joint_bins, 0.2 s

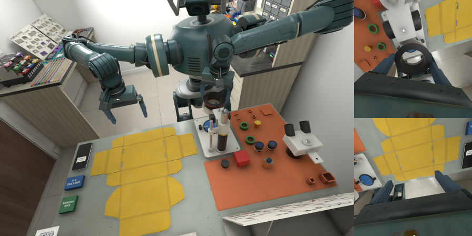R joints 1 109 15 123 -65 93 -144, 320 -358 246, 0 0 -100, 0 -100 0, 110. L joints 118 16 -96 122 -64 73 72, 267 -15 207, -4 -9 -100, -49 -86 9, 90. Torso joints 403. Base. Camera 775 -187 667, -69 0 -73, 15 98 -14

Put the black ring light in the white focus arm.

128 128 128 128 128 128 128 255 128 127 127 129 127 127 129 187 128 128 128 128
